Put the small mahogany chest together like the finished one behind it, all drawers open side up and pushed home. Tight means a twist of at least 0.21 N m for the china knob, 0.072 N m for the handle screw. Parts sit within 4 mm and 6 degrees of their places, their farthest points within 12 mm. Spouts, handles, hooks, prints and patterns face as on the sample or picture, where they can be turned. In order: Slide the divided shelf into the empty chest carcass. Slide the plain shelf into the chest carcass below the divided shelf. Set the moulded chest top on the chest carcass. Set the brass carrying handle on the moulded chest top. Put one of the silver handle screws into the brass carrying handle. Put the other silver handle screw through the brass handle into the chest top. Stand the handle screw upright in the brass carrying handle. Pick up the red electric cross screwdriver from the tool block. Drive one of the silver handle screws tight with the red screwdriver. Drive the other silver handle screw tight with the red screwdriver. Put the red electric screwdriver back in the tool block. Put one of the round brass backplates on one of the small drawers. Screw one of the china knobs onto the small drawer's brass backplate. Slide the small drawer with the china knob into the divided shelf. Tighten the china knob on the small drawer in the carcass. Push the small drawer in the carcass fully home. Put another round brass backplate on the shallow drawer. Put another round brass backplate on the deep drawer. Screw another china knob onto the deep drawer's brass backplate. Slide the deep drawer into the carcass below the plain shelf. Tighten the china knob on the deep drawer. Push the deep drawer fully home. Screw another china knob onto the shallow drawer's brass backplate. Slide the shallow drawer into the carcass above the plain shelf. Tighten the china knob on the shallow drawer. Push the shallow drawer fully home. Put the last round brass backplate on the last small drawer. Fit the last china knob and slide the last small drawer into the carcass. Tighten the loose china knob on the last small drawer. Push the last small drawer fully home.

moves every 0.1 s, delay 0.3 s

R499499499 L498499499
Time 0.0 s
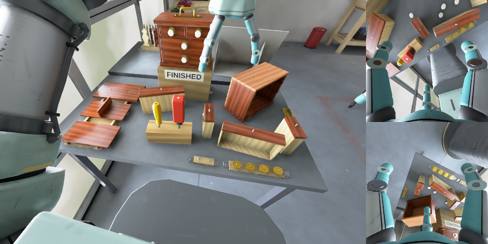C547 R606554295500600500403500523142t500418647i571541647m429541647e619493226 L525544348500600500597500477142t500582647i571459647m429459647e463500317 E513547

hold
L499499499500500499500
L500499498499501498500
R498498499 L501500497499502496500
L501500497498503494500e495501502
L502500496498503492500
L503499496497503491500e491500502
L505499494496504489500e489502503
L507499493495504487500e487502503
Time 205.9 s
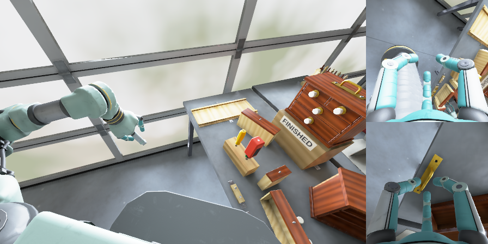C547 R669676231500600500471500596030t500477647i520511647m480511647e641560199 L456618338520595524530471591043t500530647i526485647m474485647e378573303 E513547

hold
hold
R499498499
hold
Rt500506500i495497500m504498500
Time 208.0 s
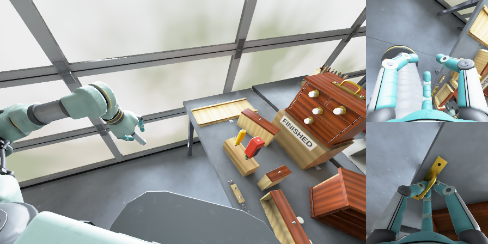C547 R669680231500600500471500596000t500495647i505504647m494504646e642562203 L456618338520595524530471591043t500530647i526485647m474485647e377573303 E513547

R498480499499500499500
R495471497496499497500
R491466496491498493500
R485460496485498488500
R480454499480498483500
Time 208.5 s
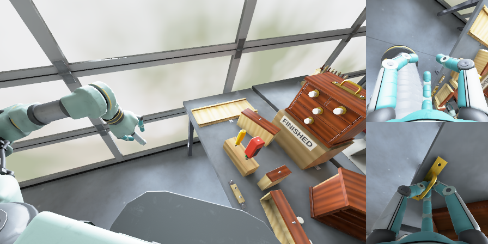C547 R669676231500600500471500596000t500495646i505504647m494504646e641560199 L456618338520595524530471591043t500530647i526485647m474485647e377573303 E513547

R479446508481504484500
R479439519484512488500
R482435529490521495500
R485434536494528500500
R491436540498534502500
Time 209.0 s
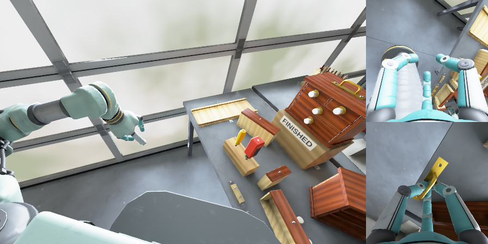C547 R663659231517596478473526593000t500495646i505504647m494504646e639556192 L456618338520595524530471591043t500530647i526485647m474485647e378573303 E513547

R496437542501537502500
R502440545504537499500
R508443548507536496500
R516453552512531493500
R522465556516525491500
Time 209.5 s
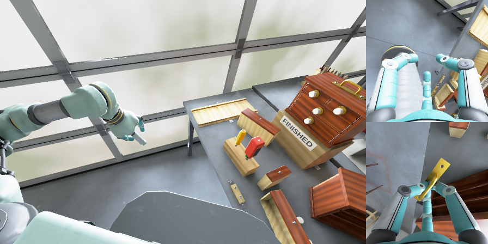C547 R658632246506594467514532594000t500495646i505504647m494504646e642556200 L456618338520595524530471591043t500530647i526485647m474485647e378573303 E513547

R525486557519515493500
R524504556520505496500
R518517547517497501500
R512520536514494503500
R506516522509494504500
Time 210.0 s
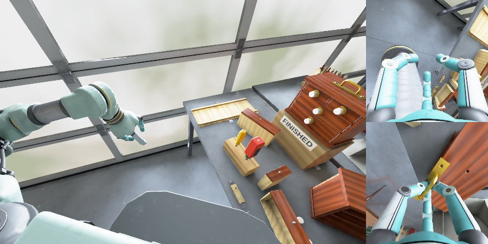C547 R666618269504599485551511586000t500495646i505504647m494504646e644556212 L456618338520595524530471591043t500530647i526485647m474485647e378573303 E513547

hold
hold
hold
hold
hold
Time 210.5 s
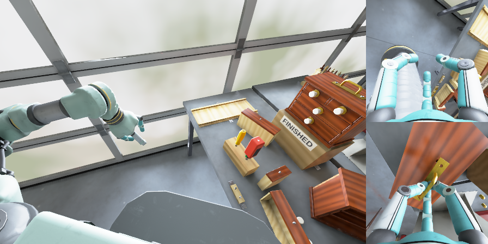C547 R670625282500600500545500589000t500495646i505504647m494504646e644558217 L456618338520595524530471591043t500530647i526485647m474485647e377573303 E513547

hold
R498501498496499501500
R498504498493498503500
R498508498492498503500
R499510499494499503500
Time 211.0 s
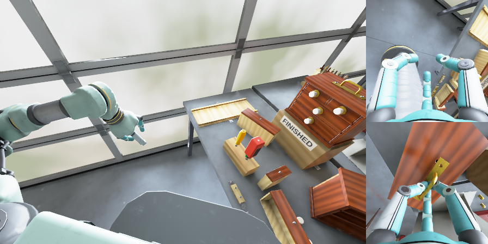C547 R671625282500600501545499589000t500495646i505504647m494504646e644558217 L456618338520595524530471591043t500530647i526485647m474485647e377573303 E513547

R499511498496499501500e501501514
R498510498 L499499499
R499506498
hold
hold
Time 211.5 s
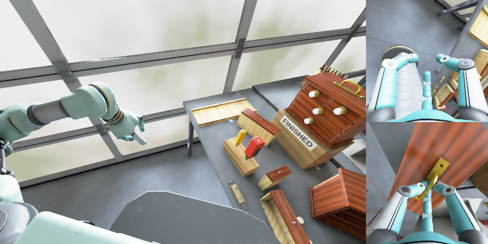C547 R670629281497600491543509590000t500495646i505504647m494504646e644559222 L456618338520595524530471591043t500530647i526485647m474485647e377573303 E513547

hold
hold
hold
hold
hold
hold
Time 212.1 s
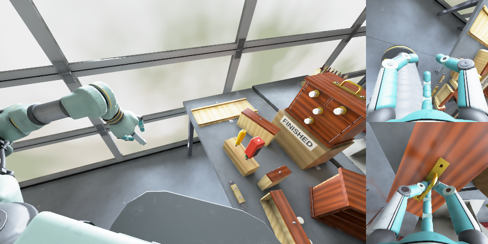C547 R670630281497600491543509590000t500495646i505504647m494504646e644559223 L456618338520595524530471591043t500530647i526485647m474485647e378573303 E513547

Rt500518488i477485481m522487483
Rt500503494i492494491m508496492
Rt500486499i509505498m491505499
Rt500481500i516509500m485509501
Rt500484502
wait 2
Rt500500501
Rt500501500
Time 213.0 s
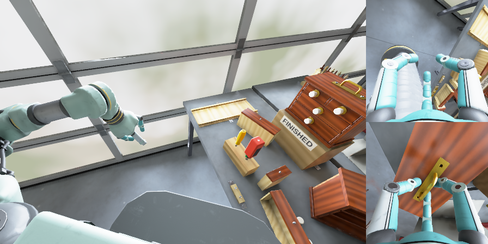C547 R670630281497600491543509590030t500476646i519512646m481512646e644559223 L456618338520595524530471591043t500530647i526485647m474485647e377573303 E513547

Ri501500501
Rm501499500
Ri501499501
R499491500
R499478501
R492463504500501500500
R479453509501502500500i499500500
R460455513501504500500
R442465517501505499500
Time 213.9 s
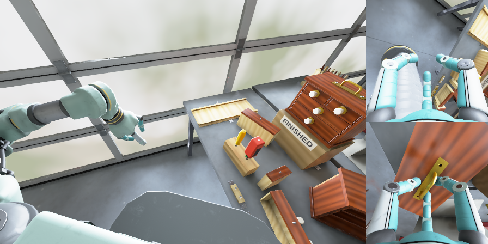C547 R670627282497600491543509590031t500477646i521511647m480511646e644558222 L456618338520595524530471591043t500530647i526485647m474485647e377573303 E513547

R429481519501506499500
R423496519501506499500
R422507519501506499500
R422515517501506499500
R423521516502506500500
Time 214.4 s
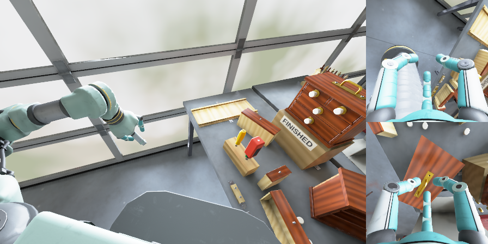C547 R651613289498600493548507587030t500477646i520511647m480511646e644555223 L456618338520595524530471591043t500530647i526485647m474485647e378573303 E513547

R425525515502506500500
R426529515502505500500
R428533515502505500500
R429536515502505500500
R431539514502505500500e483519554
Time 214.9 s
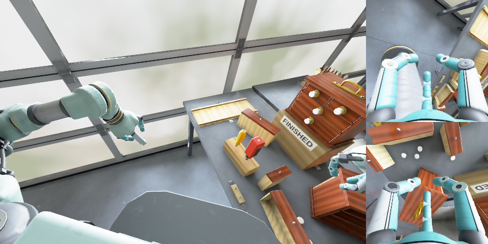C547 R619620296499600495556504583030t500477646i520511647m480511646e643558234 L456618338520595524530471591043t500530647i526485647m474485647e378573303 E513547

R433542513501505500500
R435545512501505500500
R438548512502505500500
R441552511502505500500
R446555510502504500500
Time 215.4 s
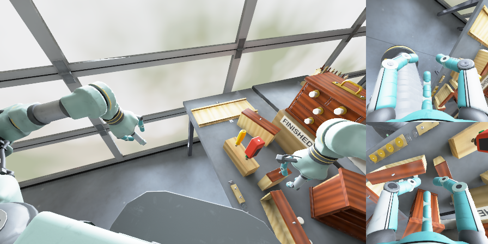C547 R587639303500600497562503578030t500477646i520511647m480511646e636567256 L456618338520595524530471591043t500530647i526485647m474485647e378573303 E513547

R451557509502504500500
R460554507502503500500
R471547505502503500500
R482533503
R491518501
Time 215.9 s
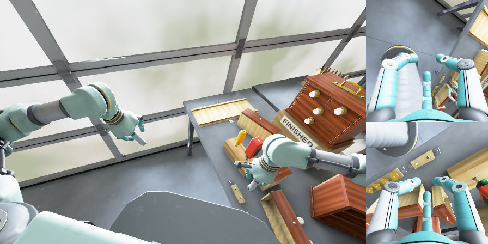C547 R567660307500600499566501575030t500477646i520511647m480511646e622584272 L456618337520595524530471591043t500530647i526485647m474485647e378573302 E513547

hold
hold
R501499499500500500500
hold
hold
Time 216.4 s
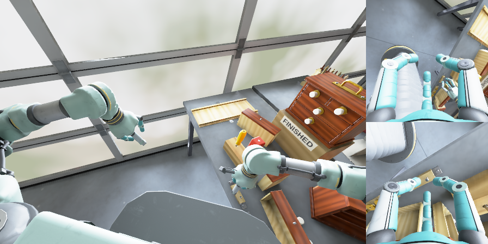C547 R560671309500600500568500573030t500477646i520511647m480511646e618590275 L456618337520595524530471591043t500530647i526485647m474485647e378573302 E513547

hold
hold
hold
R501499498
R502499498
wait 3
R501507499t500503500i496498499m502499500
R501514499t500505500i495497499m504498500
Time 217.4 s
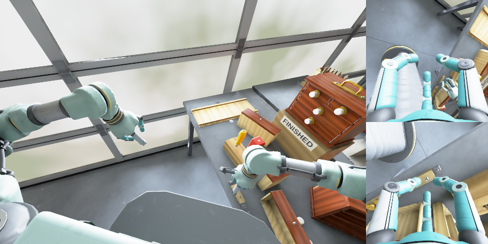C547 R561671309500600500568500573030t500477646i520511647m480511646e618590274 L456618337520595524530471591043t500530647i526485647m474485647e378573302 E513547

R500518499i495497500
R500516499t500505500m504498500
R500513499t500502499i498499499m502498499
R501510499t500505498i494497497m506496497
Rt500501500i498499500m501499500
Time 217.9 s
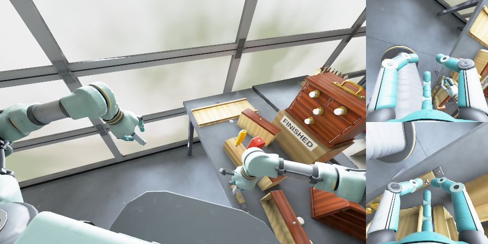C547 R561677309500600500568500573019t500483646i515508647m485509646e617593274 L456618337520595524530471591043t500530647i526485647m474485647e378573302 E513547

R500502499t500503499i495498498m504498498
Ri496498499
Rt500502499
Rm502499500
Ri499499499
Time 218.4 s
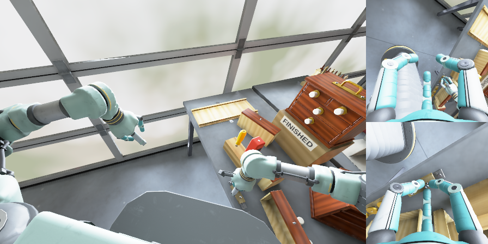C547 R561679309500600500568500573008t500486645i509505644m489506644e616595273 L456618338520595524530471591043t500530647i526485647m474485647e378573303 E513547

Rt500501500
R501499499
Rt500502500
hold
Ri499499500m502499499
Ri498499500
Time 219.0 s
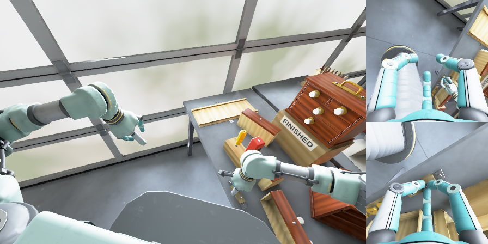C547 R561679309500600500568500573007t500487645i508505644m490506644e616595273 L456618338520595524530471591043t500530647i526485647m474485647e378573303 E513547

hold
hold
Rt500502500m502498499
hold
hold
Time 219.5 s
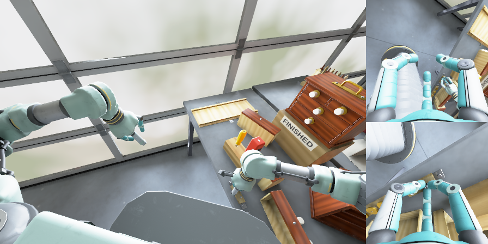C547 R561679309500600500568500573006t500487645i508505645m490506644e616595273 L456618337520595524530471591043t500530647i526485647m474485647e378573302 E513547

Rt500503499i497498499m503498499
hold
hold
R501493499
R501486499
R501477499
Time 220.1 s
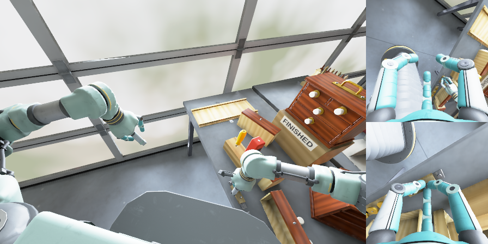C547 R561679309500600500568500573006t500488645i508505645m491505645e616595273 L456618338520595524530471591043t500530647i526485647m474485647e378573302 E513547

R501470499
R505461498500498500500
R512453496500496500500
R524445493500494500500
R536440491500491500500
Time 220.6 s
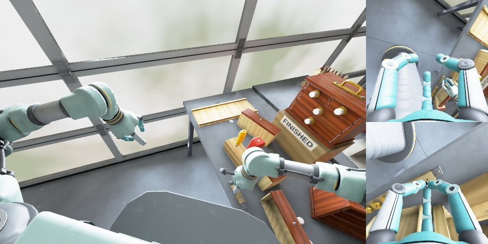C547 R561670309500600500568500574006t500488645i508505645m491505645e619589274 L456618337520595524530471591043t500530647i526485647m474485647e378573302 E513547

R547440488500489500500
R555443487500487500500
R561449485499486500500
R564453485499486500500
R567458484499485500500
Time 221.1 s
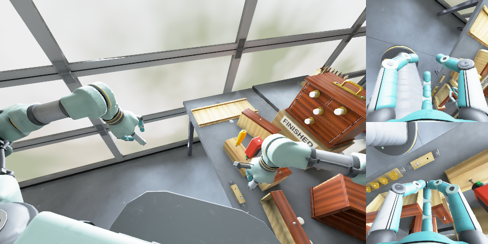C547 R574649306500600500559499581005t500488645i508505645m491505645e631572264 L456618337520595524530471591043t500530647i526485647m474485647e378573302 E513547

R569462484500485500500
R571467483500484500500
R573470482500484500500
R575474482500483499500
R575477482500483499500
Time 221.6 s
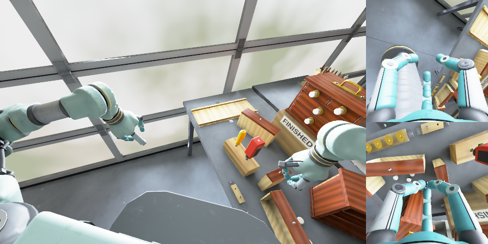C547 R601631300500600500541500591005t500488645i508505645m491505645e642561240 L456618338520595524530471591043t500530647i526485647m474485647e378573303 E513547

R576482482500482499500
R576486483500482500500
R575493482500482500500
R570499483500483500500
R557506486500486499500
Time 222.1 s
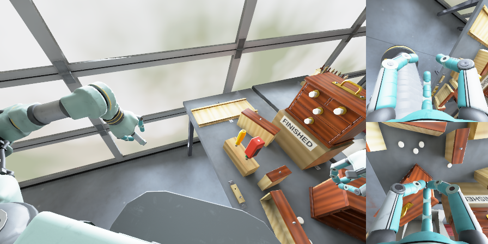C547 R633621293500600500518500598005t500488645i508505645m491505645e644557222 L456618338520595524530471591043t500530647i526485647m474485647e378573303 E513547

R542510489500489499500
R524508494500493499500
hold
R502500499
hold
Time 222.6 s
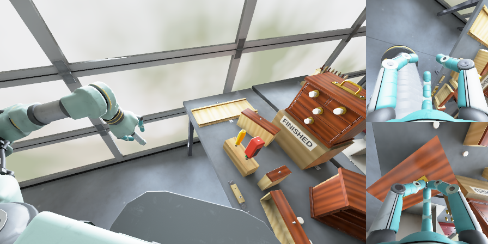C547 R659623287499600500496500600005t500488645i508505645m491505645e644558218 L456618338520595524530471591043t500530647i526485647m474485647e377573303 E513547

hold
hold
hold
hold
hold
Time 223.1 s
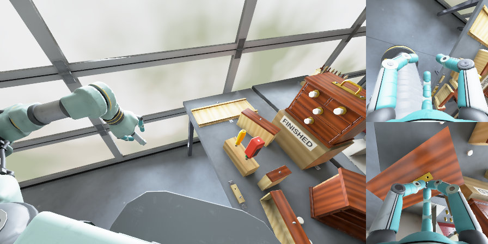C547 R660623287500600500495500600005t500488645i508505645m491505645e644558218 L456618338520595524530471591043t500530647i526485647m474485647e378573303 E513547

R497498500
hold
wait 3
R498505499
R497511499
R497514499
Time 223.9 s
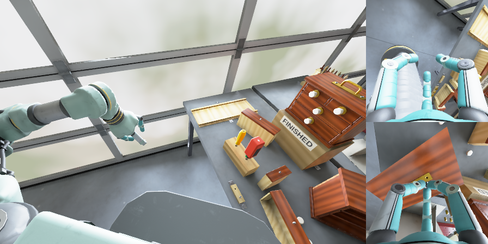C547 R659623287500600500495500600005t500488645i508505645m491505645e644558218 L456618338520595524530471591043t500530647i526485647m474485647e378573303 E513547

R497511499
R498507499
R499504499
R499502499
hold
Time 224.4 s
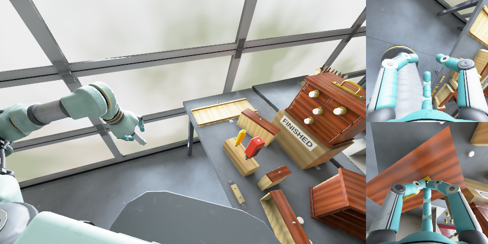C547 R659628287500600500495500600005t500488645i508505645m491505645e644559219 L456618338520595524530471591043t500530647i526485647m474485647e377573303 E513547

hold
hold
hold
R499501499
R499503500
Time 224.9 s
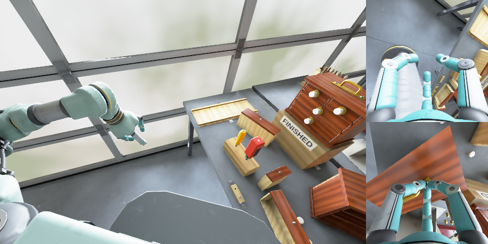C547 R659629287500600500495500600005t500488645i508505645m491505645e644559219 L456618338520595524530471591043t500530647i526485647m474485647e378573303 E513547

hold
hold
hold
Rt500502500i498499499
hold
